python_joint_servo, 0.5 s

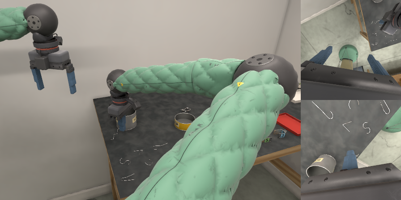R joints 110 32 -115 102 -76 73 -15, 774 -80 102, 0 0 -100, -98 18 0, 0. L joints 112 39 -89 115 112 -96 77, 636 80 329, 0 0 -100, 0 -100 0, 110. Torso joints 603. Camera 83 -378 631, 85 22 -47, 25 -97 -1
right.servo_j([1.924, 0.556, -2.008, 1.784, -1.328, 1.273, -0.265])
right.gripper.move(0.000)
left.servo_j([1.962, 0.681, -1.548, 2.002, 1.953, -1.684, 1.346])
left.gripper.move(0.110)
torso.move(0.603)

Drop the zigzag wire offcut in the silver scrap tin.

right.servo_j([1.928, 0.554, -2.000, 1.775, -1.318, 1.286, -0.296])
right.gripper.move(0.002)
